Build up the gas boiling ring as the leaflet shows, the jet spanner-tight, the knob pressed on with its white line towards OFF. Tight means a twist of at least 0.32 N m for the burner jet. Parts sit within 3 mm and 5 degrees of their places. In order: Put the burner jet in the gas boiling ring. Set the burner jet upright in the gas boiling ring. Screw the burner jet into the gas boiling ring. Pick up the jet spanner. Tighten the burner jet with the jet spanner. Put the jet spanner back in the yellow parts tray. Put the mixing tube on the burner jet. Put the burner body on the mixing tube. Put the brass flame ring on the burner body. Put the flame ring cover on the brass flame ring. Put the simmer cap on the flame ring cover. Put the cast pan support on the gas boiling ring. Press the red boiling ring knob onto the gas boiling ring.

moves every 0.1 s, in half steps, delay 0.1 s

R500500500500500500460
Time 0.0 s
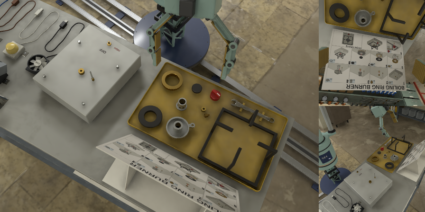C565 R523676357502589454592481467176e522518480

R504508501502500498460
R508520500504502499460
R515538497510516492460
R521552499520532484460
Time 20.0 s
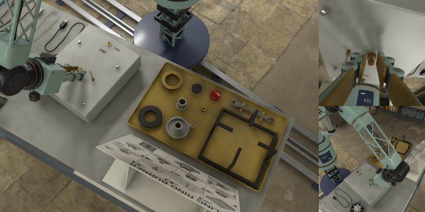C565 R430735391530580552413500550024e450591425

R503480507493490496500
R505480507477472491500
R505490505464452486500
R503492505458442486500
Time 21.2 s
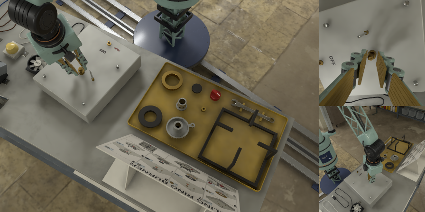C565 R432731394507599514421514441024e463556446

R502498509478444507500
R505508507488466506500
R505518505
hold
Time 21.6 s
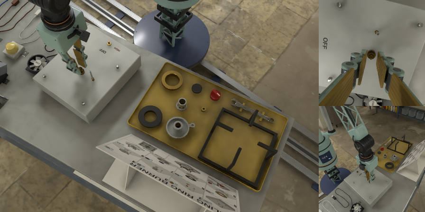C565 R432731395500600500450500413024e466548452

hold
hold
R500502500500500500500
hold
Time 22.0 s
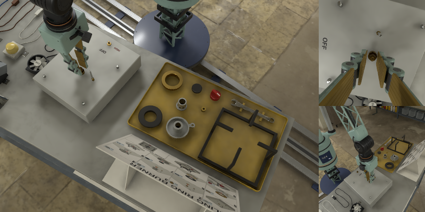C565 R433732396500600500450500413024e465549452

hold
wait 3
R498500500500502500500
R498500498500502500486
R498500498500502500500
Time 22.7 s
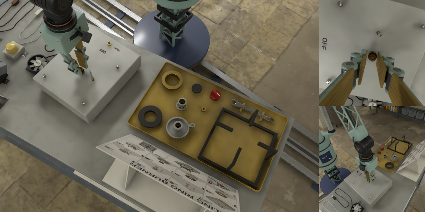C565 R433733396500600500450500413024e465549451

hold
hold
R500500500500500500496
hold
R500500500498500500496
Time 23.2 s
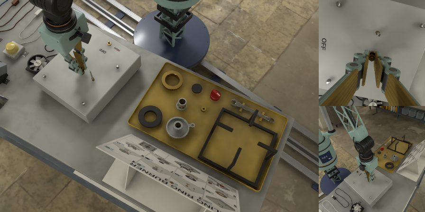C565 R433733395500600500449500414012e465550451

hold
R500500500500500500500
hold
hold
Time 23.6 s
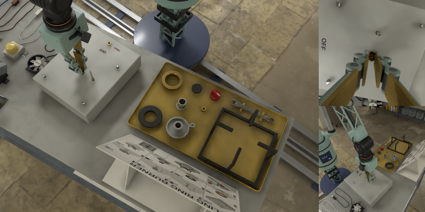C565 R433733395500600500449500414012e465549452

R500500500498534500500
R500500500498568500500
R500500500500580500500
R500500500502580500500
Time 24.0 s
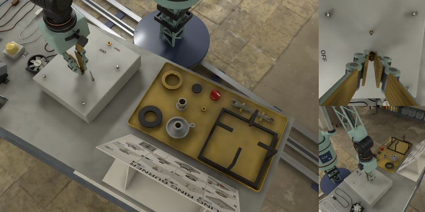C565 R433733395500600499425500434012e465549452

R500500500500580500500
R500500500500580500500
R500500500500582500500
R500500500500582500500
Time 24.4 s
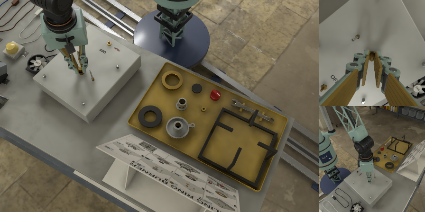C565 R433733395500600500401500488012e465549451

R500500500498580500500
R500500500498580500500
R498500500500582498500
R500500500502582498500
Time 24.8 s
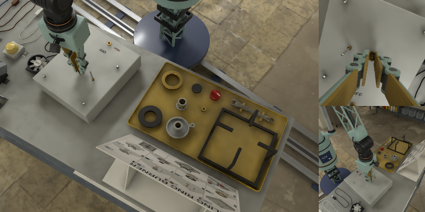C565 R433733395500600499411500546012e465549452

R500500500500582500500
R500500500500580502500
R500500500500580502500
R500500500500580498500
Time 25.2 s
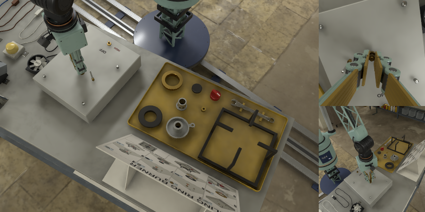C565 R433733395499600500453500589012e465549451

R500500500500582500500
R500500500500582500500
R500500500500580500500
R500500500498580500500
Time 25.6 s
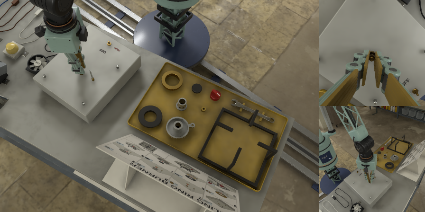C565 R433733395500600501512500599012e465549451

R500500500500582500500
R500500500500582500500
R500500500500580500500
R500500500498580500500
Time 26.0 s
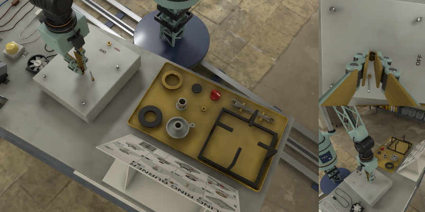C565 R433733395500600500566500575012e465550451

R500500500500582500500
R500500500500582500500
R500500500500580500500
R500500500500582500500
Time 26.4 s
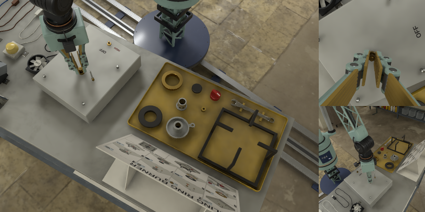C565 R433733395500600500597500524012e465549451

R500500500500584500500
R500500500500568500500
R500500500500536500500
hold
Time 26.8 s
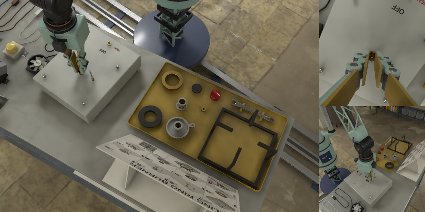C565 R433733395500600500596500471012e465550451

hold
R500500500500498500510
R500500500500498500509
R500500500500500500500
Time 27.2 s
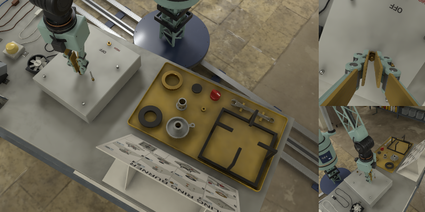C565 R433733395500600500595500470019e465550451

hold
R500500500500496500500
R500500500500468500500
R500500500500438500500
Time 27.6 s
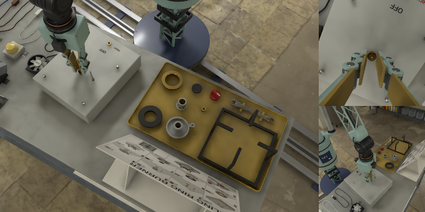C565 R433733395500600500596500474021e465550451

R500500500500420500500
R500500500500416500500
R500500500500416500500
R500500500500416500500
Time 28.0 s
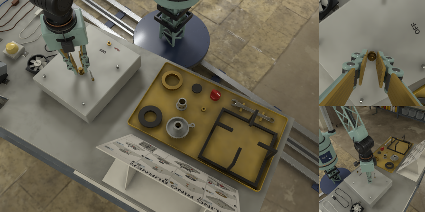C565 R433733395500600500595500531021e465549451

R500500500500416500500
R500500500500418500500
R500500500500418500500
R498500500500416500500
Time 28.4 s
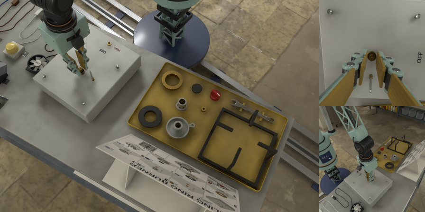C565 R433733395500600500560500580021e465549451

R498500500500416500500
R500500500500418500500
R502500500500418500500
R500500500500416500500
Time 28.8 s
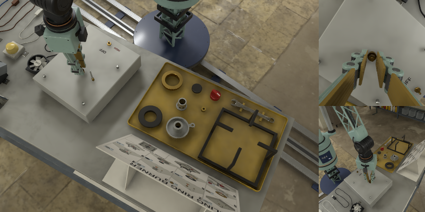C565 R433733395500600500502500600021e465549451

R500500500500416500500
R500502500500416500500
R500500500500418500500
R500500500502418500500
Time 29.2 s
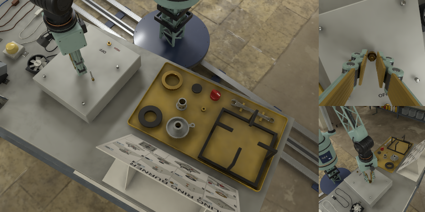C565 R433733395500600499443500582021e465549451

R500500500502416500500
R500500500500416500500
R500500500500418500500
R500500500500418500500
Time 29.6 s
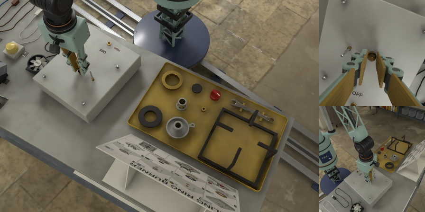C565 R433733395500600500406500534021e465550451

R500500500500416500500
R500500502500416500500
R500500500500418500500
R500500498500418500500
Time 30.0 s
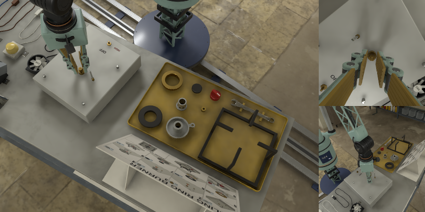C565 R433733396500600500404500473021e465549451

R500500500500416500500
R500500500500416500500
R500500500500418500500
R500500500500418500500
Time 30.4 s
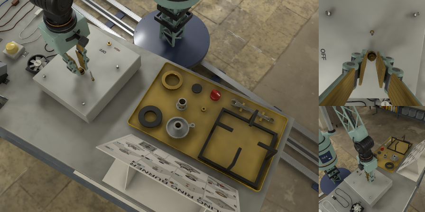C565 R433733395500600500437500422021e465550451

R500500500500416500500
R498500500500416500500
R500500500500418500500
R500498500500426500500
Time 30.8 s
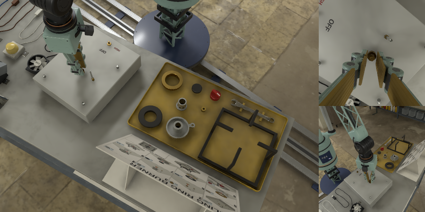C565 R432733395500600500495500400021e465550451

R500500500500454500500
hold
hold
R500500500500502500488
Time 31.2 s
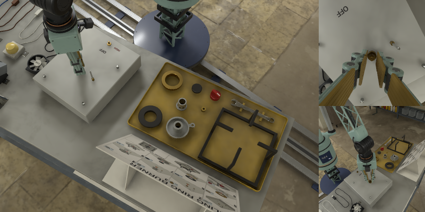C565 R433733395500600500522500403021e465549451

hold
hold
hold
hold
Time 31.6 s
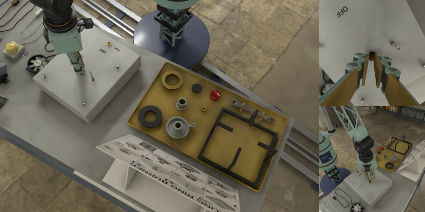C565 R433733395500600500522500402012e465549451

hold
R500500500500508500496
R500502500500538500500
R500502500500568500500
R500502500500580500500
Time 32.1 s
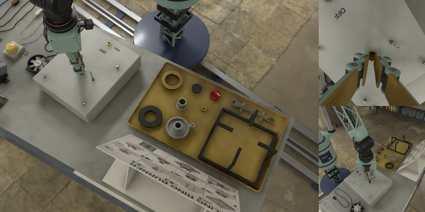C565 R433733395500600500510500401012e465549451

R500502500500582500500
R500502500500584500500
R500502500500584500500
R500502500500584500500
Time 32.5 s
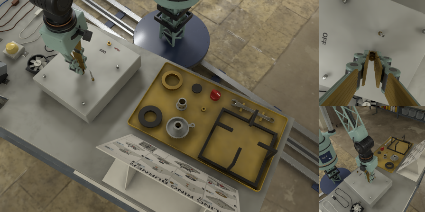C565 R433733395500600500452500412012e465550451

R500502500500584500500
R500502500500584500500
R500502500500582500500
R500502500500582500500
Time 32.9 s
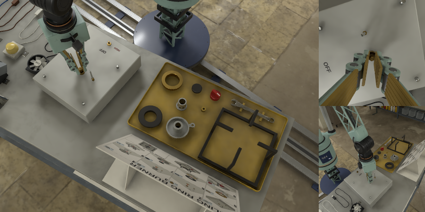C565 R433733396500600500410500457012e465550451

R500502500500584500500
R500502500500584500500
R500502500500582500500
R498502500500584500500
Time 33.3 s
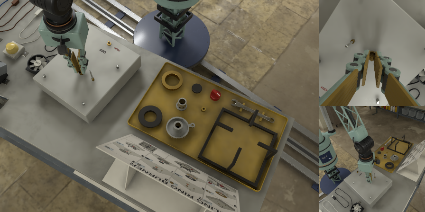C565 R433733396500600500402500517012e465550451

R498502500500584500500
R498502500500584500500
R498502500500582502500
R498502500500584500500
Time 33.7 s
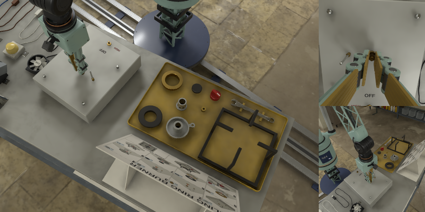C565 R433733395500600500430500571012e465550451

R498502500500584500500
R498502500500584500500
R498502500500582502500
R498502500500582502500
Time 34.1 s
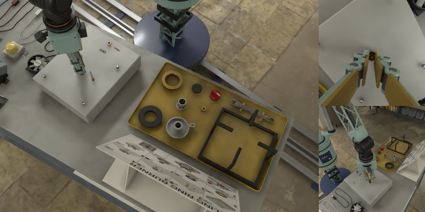C565 R433733395500600500485500599012e465550451

R498502500500584500500
R498502500500584500500
R498502500500584500500
R498502500500584500500
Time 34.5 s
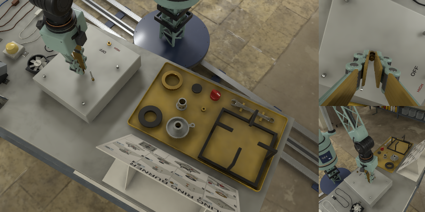C565 R433733395500600500545500590012e465550451

R498502500500582500500
R498502500500582502500
R500502502500584502500
R500502500500584500500
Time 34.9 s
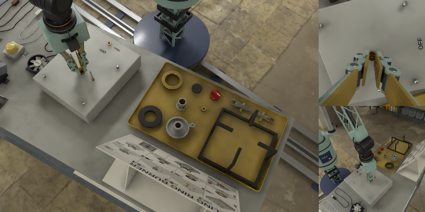C565 R433733395500600500588500547012e465550451

R500502500500582500500
R500502500500582500500
R500502502500570500500
R500502502500540500500
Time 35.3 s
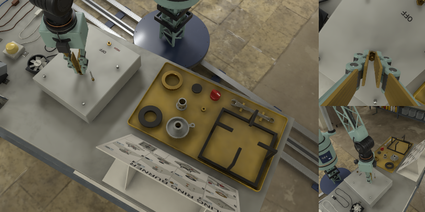C565 R433733395500600500599500487012e465550451

hold
R500502500
hold
R500502500500498500510
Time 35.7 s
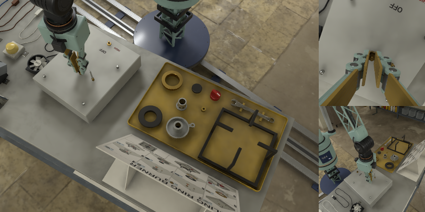C565 R433733395500600500595500470012e465550451

R500502500500498500509
hold
hold
R500498500500488500500
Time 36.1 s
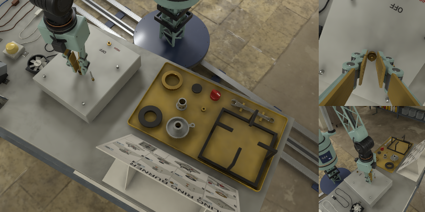C565 R433733395500600500595500470021e465550451

R500498500500456500500
R500500500500428500500
R500500500500418500500
R500500500500416500500
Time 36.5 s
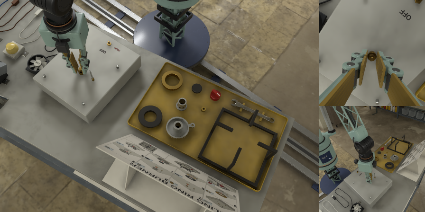C565 R433733395500600500600500499021e465550451

R500500500500416500500
R500500500500416500500
R500500500500416500500
R500500500500418500500
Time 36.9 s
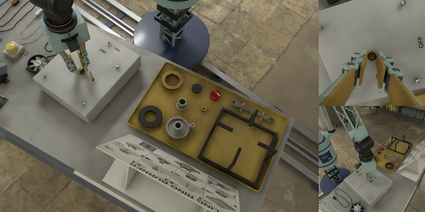C565 R433733395500600500582500557021e465550451

R500500500500418500500
R500500500500416500500
R500500502500416500500
R500500500500418500500
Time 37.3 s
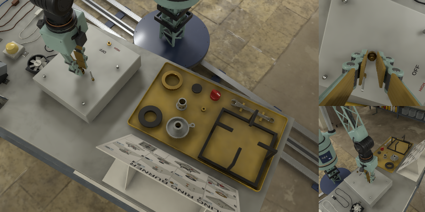C565 R433733395500600500533500594021e465550451

R500500500500418500500
R500500500502416500500
R500500500502416500500
R500500500500418500500
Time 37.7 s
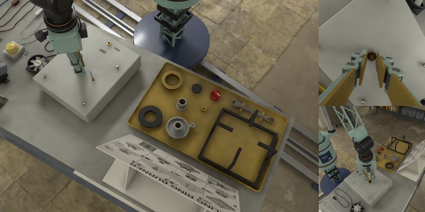C565 R433733395500600500472500596021e465550451

R498500500500418500500
R498500500500416500500
R500502500500416500500
R500500500500416500500
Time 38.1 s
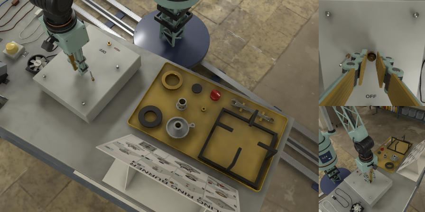C565 R432733395500600500422500562021e465550451

R500500500500418500500
R500500500500418500500
R500500500500418500500
R500500500500416500500
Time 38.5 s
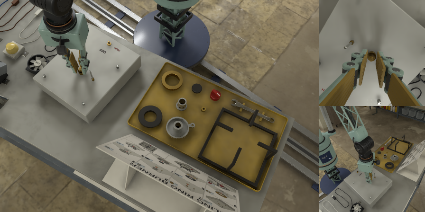C565 R433733395500600500400500505021e465550451

R500500500500416500500
R500500500500416500500
R500500500500418500500
R500500500500418500500
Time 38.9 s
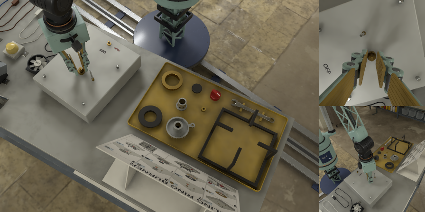C565 R432733395500600500416500446021e465550451

R500500500500418500500
R500500500500416500500
R500500500500416500500
R500500500500418500500
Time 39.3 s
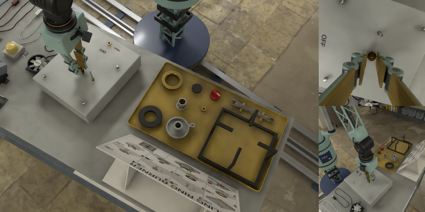C565 R433733395500600500463500407021e465550451

R500500500500418500500
R500500500500434500500
R500500500500468500500
hold
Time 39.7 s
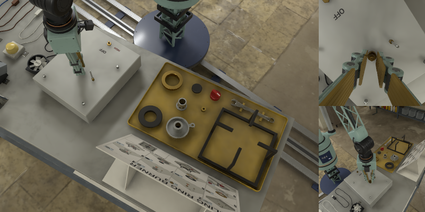C565 R433733395500600500519500402021e465550451

hold
R500500500500500500488
hold
hold
hold
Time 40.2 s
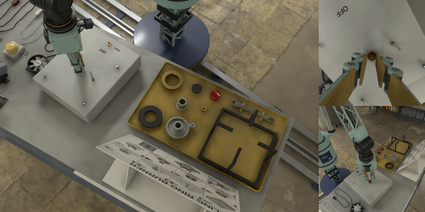C565 R433733395500600500522500403015e465550451

hold
hold
R500500500500520500496
R500500500500552500500
R500500500500576500500
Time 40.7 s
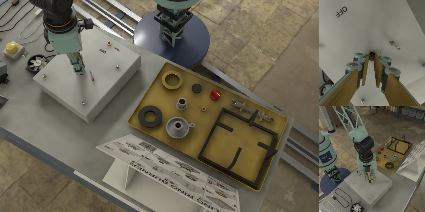C565 R433733395500600500517500402012e465550451

R500500500500582500500
R500500500500584500500
R500500500500584500500
R500500500500582500500
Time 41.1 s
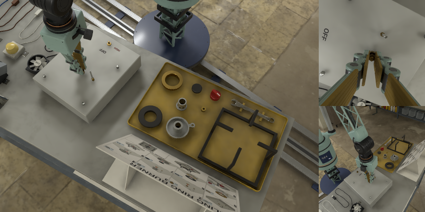C565 R433733395500600500460500408012e465550451

R500500500500582500500
R500500500500584500500
R500500500500584500500
R500500500500582500500
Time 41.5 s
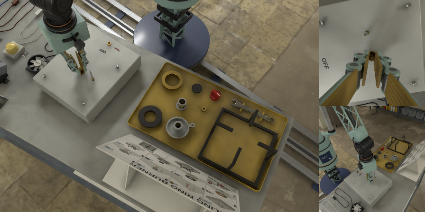C565 R433733395500600500414500449012e465550451

R500500500500582500500
R500500500500584500500
R500500500500584500500
R500500500500584500500
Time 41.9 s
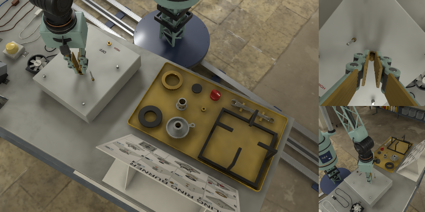C565 R433733396500600500400500508012e465550451

R498500500500582500500
R498500500500582500500
R498500500500584500500
R498500500500584500500
